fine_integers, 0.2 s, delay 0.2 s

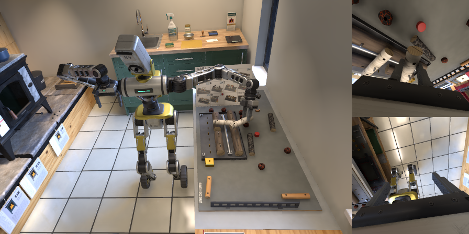R 304 -157 340, 0 0 -100, 0 -100 0, 110. L 225 625 144, 35 -16 -92, 85 46 25, 33. Base. Camera 1377 326 1037, -80 -9 -60, -4 100 -9
30353,-15681,34024,31415,-1,-4,11000,22546,62467,14395,14590,23260,766,3289,0,0,0

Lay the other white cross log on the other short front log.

30348,-15727,34037,31421,-1,3,11000,24797,55065,11875,17836,19643,49,28,-21,-1,0
